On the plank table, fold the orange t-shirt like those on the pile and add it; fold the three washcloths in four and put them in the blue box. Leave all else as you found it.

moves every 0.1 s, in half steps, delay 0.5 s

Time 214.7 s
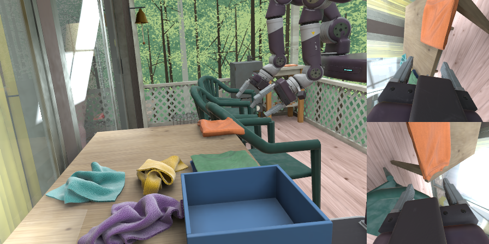C515 R566569572432573499427432494076e608458573 L573566529414551504551586508076e626468524

R491522501498500527500 L481530523495498510500
R491538501498498520500 L483542515496500509500
R490556499499496514500 L488556507
R490564499500496512500 L490564504500500504500
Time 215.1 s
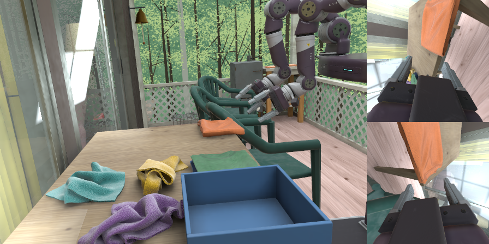C515 R564573572418557496443418496079e604472575 L568572534410544501544590504078e625479529

R491562501501496509500 L492560502500500504500
R496540500 L497538502
hold
R502502499500500500500
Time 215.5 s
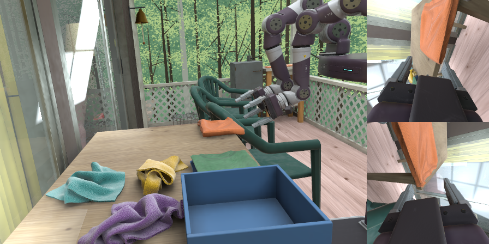C515 R561579573409540494460408497079e602488577 L563579539407537499537593500078e624490532

hold
L499502498
R490504499 L490504499
R480504498 L483504499
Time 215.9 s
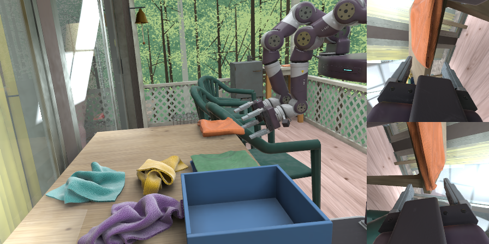C515 R559590573406534491466406497079e602503579 L561590539406534499534594500078e623503533

R477506498 L477504498
R477506498 L477504498
R477506498 L478504499
R477504498 L478504499
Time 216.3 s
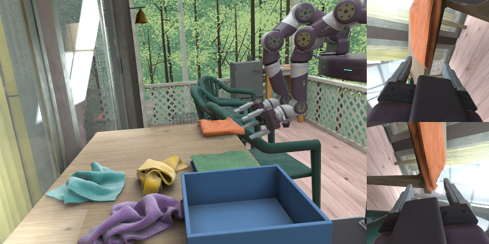C515 R559590572406534491466406497079e602503579 L561591539406534499534594500078e623503533

R479506496 L478504499
R480506498499500498500 L480506498
R487502498 L489504497
R497500499 L497500499
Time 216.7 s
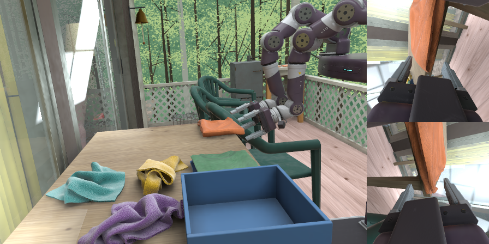C515 R554592572406534491466406497079e601504578 L556591539406534499534594500078e621504531

hold
R502500499500500500488 L502500499501500502488
hold
L500502500
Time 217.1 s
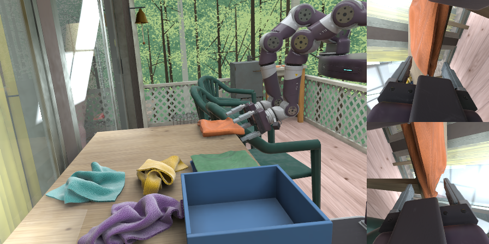C515 R549593572406534491466406497079e600504578 L551592539406534499534594500078e618506529

R502502499
hold
hold
R502500499500498500489 L502500499500500500489
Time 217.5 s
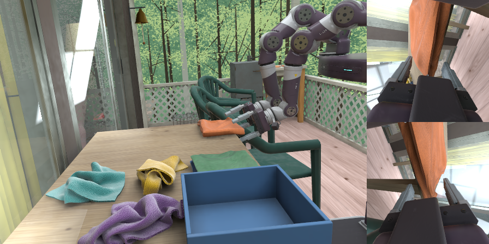C515 R549593572407535491466406497067e600504577 L551592539406534499534594500076e618506529

hold
R500500500 L502502499
hold
hold
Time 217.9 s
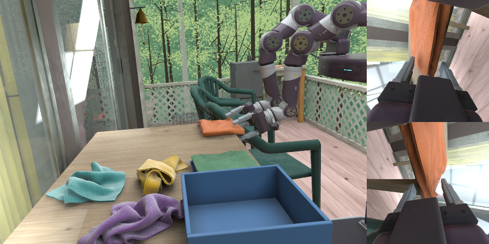C515 R549593572407535491466406497067e600504577 L551592539406534499534594501066e618506529

R502502499501502502489 L502500499500500500489
hold
R502500499500500500500
hold
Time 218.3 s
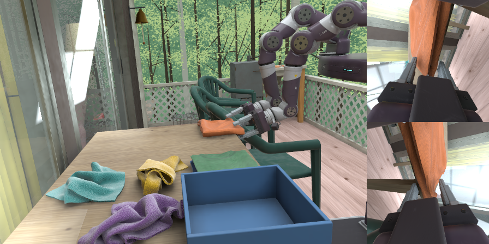C515 R548593572407535490466406497056e600504578 L551592539406534499534594500055e618506529

R500500500500500500488 L500502500500500500490
hold
L502500499500500500497
R502502499 L502500499
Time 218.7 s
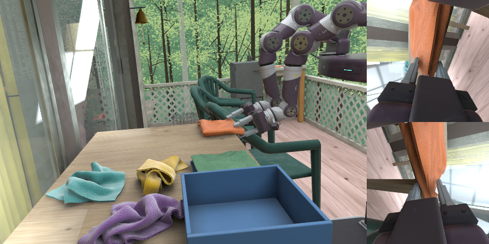C515 R548593572406534491466406497045e600504577 L551592539406534499534594500044e618506528

hold
hold
R502500499500500500490 L502502499500500500490
hold
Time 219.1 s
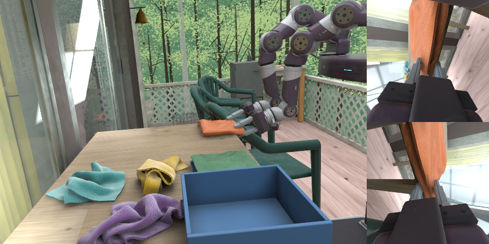C515 R548593572407534491466406497033e600504578 L551592539406534499534594500031e618506528

R500500500500500500497
L500500500
hold
hold
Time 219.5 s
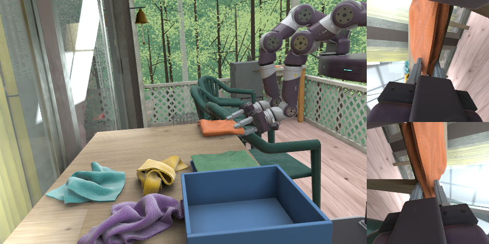C515 R548593572407534491466406497030e600504578 L551592539406534499534594500022e618506528

R502502499500500500490 L502502499500500500490
hold
hold
L502500499500500500497
